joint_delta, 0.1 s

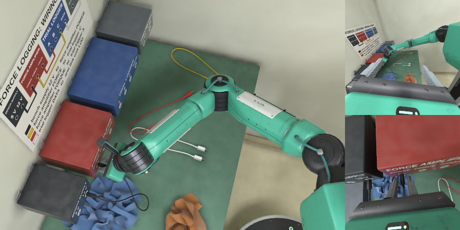R joints 54 51 -49 103 -142 88 60, 693 -376 1045, 55 -23 -80, -39 -92 -1, 25. L joints 60 25 -20 103 -64 84 -49, 526 72 1347, -21 -95 -24, -90 28 -33, 110. Torso joints 704. Camera 523 45 2266, -5 -42 -90, -99 12 0

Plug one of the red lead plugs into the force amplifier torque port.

R500500500502500504503500 L500500500499500500500500
